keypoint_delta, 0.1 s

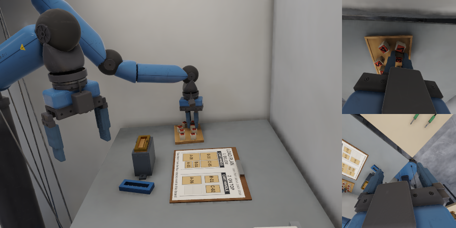R -203 263 548, 0 100 0, -70 0 -71, 94. L 49 527 1198, 0 100 0, 98 0 -20, 21. Base. Camera 557, -3 36 93, 100 9 0

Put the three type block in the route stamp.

R500500500 L499499500494500501506500499 B500500500
